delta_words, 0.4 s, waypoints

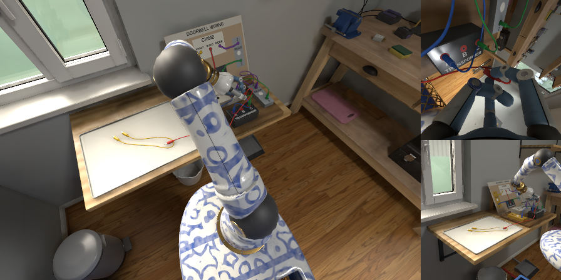R 137 538 574, 81 59 5, 59 -80 -7, 17, tips 0 28 100, 10 2 139, -11 3 139. Base. Camera 1538, 0 84 55, 100 0 0

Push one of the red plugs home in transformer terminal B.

R right 8 down 37 away 5 tipnear 2 cw 1 tipright 6 close 15t500500500i488499493m511500495 B500500500
